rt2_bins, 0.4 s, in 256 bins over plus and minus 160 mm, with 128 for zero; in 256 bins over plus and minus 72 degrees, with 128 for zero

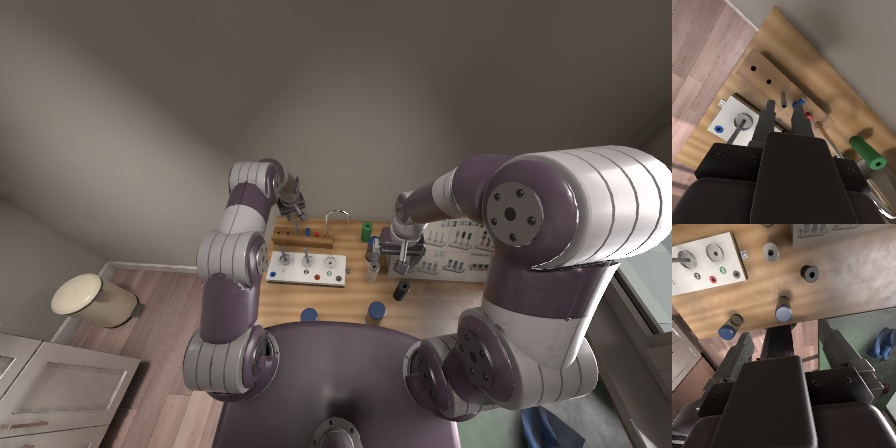R 325 -131 362, 0 0 -100, 0 -100 0, 94. L 597 220 187, 19 10 -98, 50 -87 0, 26. Base. Camera 17 5 938, 59 4 -81, 7 -100 0

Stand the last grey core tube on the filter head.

0 128 128 128 128 128 128 0 128 127 123 128 128 128 185 128 128 128
